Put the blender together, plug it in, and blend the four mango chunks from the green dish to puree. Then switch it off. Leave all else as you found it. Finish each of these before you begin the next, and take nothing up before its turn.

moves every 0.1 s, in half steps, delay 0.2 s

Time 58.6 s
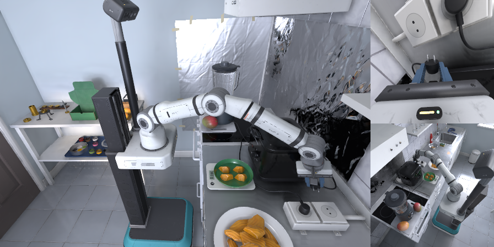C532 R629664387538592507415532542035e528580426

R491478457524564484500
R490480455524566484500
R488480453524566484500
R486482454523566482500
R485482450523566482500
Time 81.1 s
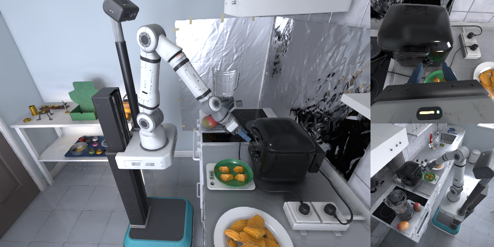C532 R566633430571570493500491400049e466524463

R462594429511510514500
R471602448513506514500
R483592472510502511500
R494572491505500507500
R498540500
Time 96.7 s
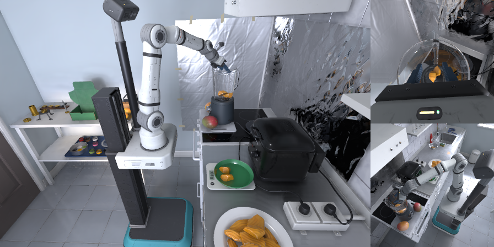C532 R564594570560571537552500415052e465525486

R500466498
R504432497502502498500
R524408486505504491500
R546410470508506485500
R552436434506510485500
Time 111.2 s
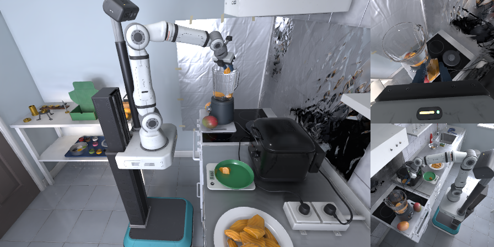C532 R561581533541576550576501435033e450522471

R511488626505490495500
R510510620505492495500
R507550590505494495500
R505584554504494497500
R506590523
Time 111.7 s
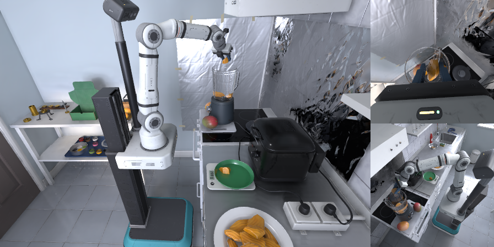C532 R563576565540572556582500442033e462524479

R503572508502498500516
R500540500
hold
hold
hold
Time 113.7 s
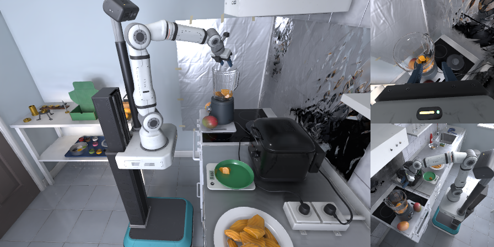C532 R559579538544575549572503431049e448522470

R487552385493526509500
R485556385493526509500
R487558385493526509500
R487560387493526509500
R487562389493526509500
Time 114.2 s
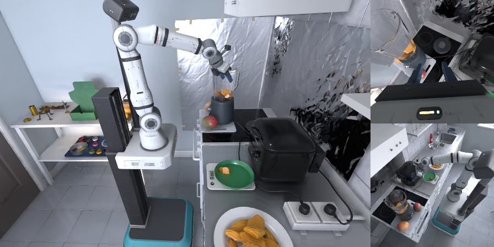C532 R555591508548580537555505417049e438523468

R485564389494526511500
R485564389494526511500
R485566389493526509500
R486570391493526509500
R486572393493526509500
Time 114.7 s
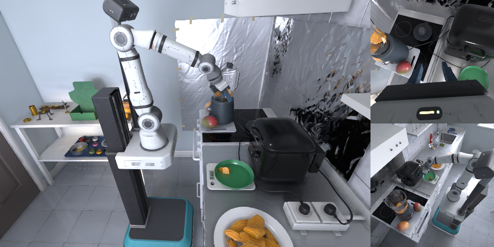C532 R551607479547585522534506406049e436523471

R486576395495524509500
R486576395495524509500
R485580397495522509500
R486584403493520507500
R486590407493520507500
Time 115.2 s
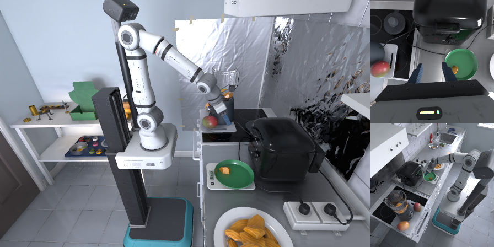C532 R547625451544590509513504401049e446523471

R487594413495518507500
R490600427497516507500
R491602445497514505500
R493590469497508505500
R494570487496504503500
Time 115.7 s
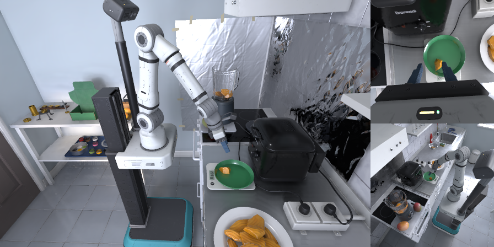C532 R544648429539592500496502400049e466524460

R497538496
hold
R498500500
hold
hold
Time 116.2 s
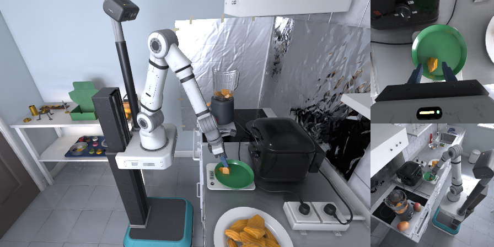C532 R543662425537593497492500400049e478529452

R502518502500502500497
R502536502500506500496
R502546502500508502500
R504544501500506502500
R508544501500504500500
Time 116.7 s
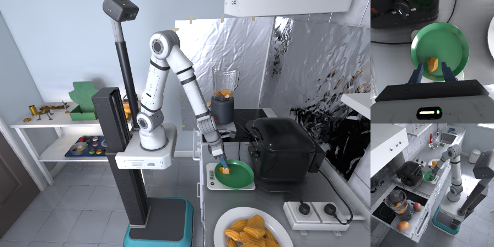C532 R543666425538593496490500400045e482530451

R512544498500502500500
R510528498
R504510499
hold
R500500500500500500497
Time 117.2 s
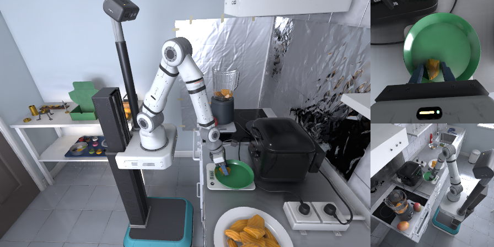C532 R545677425537593495487500401045e492536446

hold
hold
R500498500500500500497
hold
R500500498500500500497
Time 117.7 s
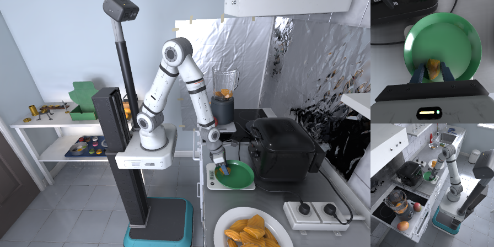C532 R545677425537593495487500401042e492536446

hold
R500500500500500500497
hold
hold
hold
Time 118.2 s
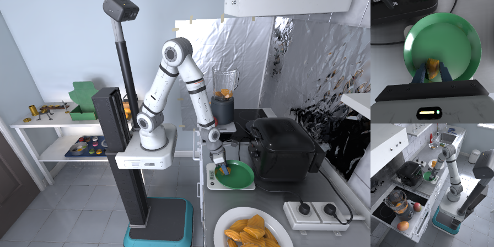C532 R545677425537593495487500401035e492536445

hold
R500486500499500496497
R500470502498498490496
R498450502499496484509
R501434504497494480497
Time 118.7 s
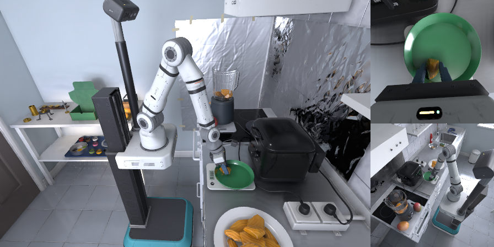C532 R545676425538593495487500401033e491535446

R518418513493492481496
R537408524489490484509
R550406544487488484500
R553406560487486484497
R549410575489486484500
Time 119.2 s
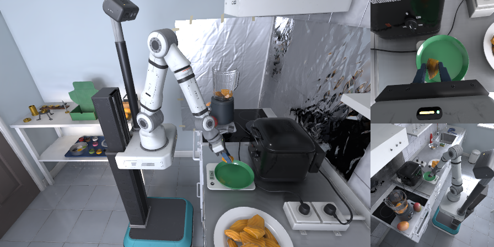C532 R549658428552585493493496400031e476527455

R544414582489486484500
R539418587491486483497
R531430576494488487500
R517462542499494492497
R506490511
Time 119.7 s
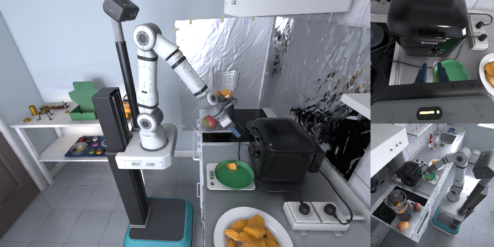C532 R561635447564576491504486401025e460523468

R502502498500500500497
hold
R498500500500500500497
R500500500
R500500500500500500497
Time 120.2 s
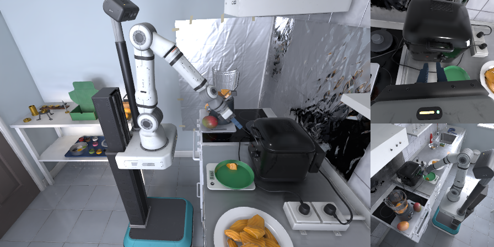C532 R564630452567574492506484401019e457523469

hold
R500500500500500500497
hold
R500500500500500500497
hold
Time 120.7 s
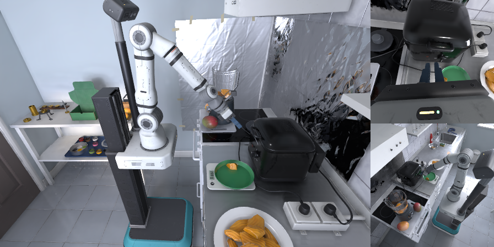C532 R563630452567574492506484401010e457523469

R500500498500500500540
R496514488503502504540
R490530475505504507540
R486542466508504511540
R483546462510504512533
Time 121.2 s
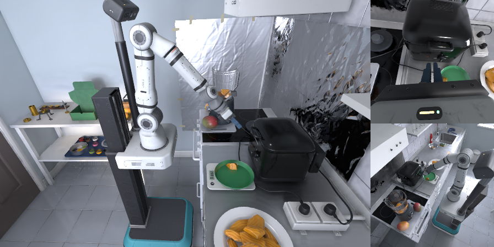C532 R563631452566574492506485401010e458523469

R483546462513506516500
R483546462511506518500
R482548463510504523500
R480550465510504525500
R483544468506504523500
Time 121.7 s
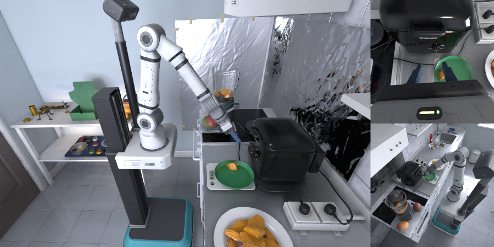C532 R559643442556583497502495400052e467524464

R486536476503504520500
R488534480501502518500
R489538482499502518500
R491544485499502516500
R492548491500500514500
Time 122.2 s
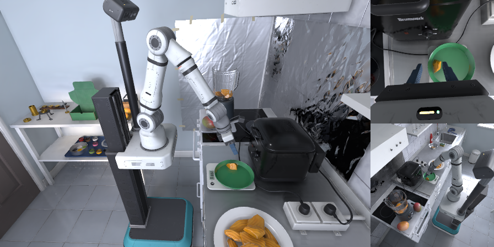C532 R554654435539592500500500400052e477527458

R495536497
R498516498
hold
hold
R510524488500506500497
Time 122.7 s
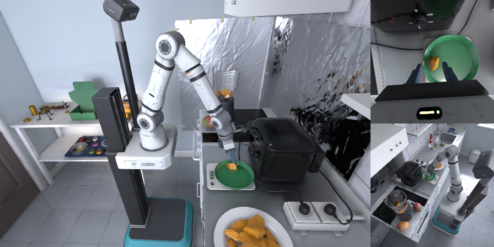C532 R553663433529596500500500400052e485531454

R519546479500512500496
R515552481
R505540493498504500497
R498528500
R498518500500500500500
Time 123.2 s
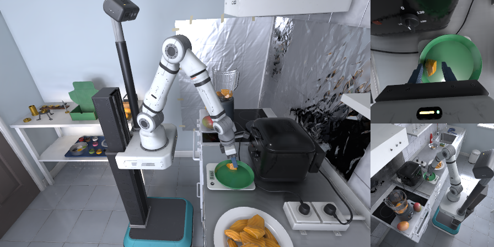C532 R555670430529596499494500400048e493535451

R501510492
R500504486
R497500482
R497500480
R500500486
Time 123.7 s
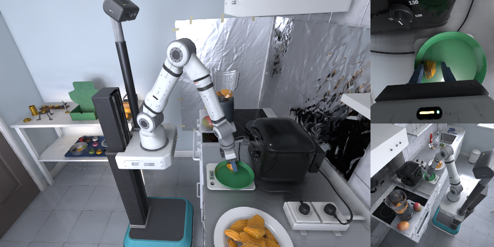C532 R555675428529596498494500400045e496537448

hold
hold
hold
R499504508500504502500
R501508516501506504500
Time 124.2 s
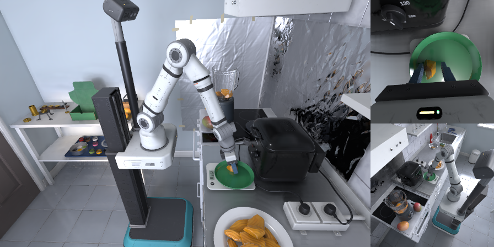C532 R555675426529596498494500400045e496537447

R502512514
R501514504
R498510498500502500500
hold
hold
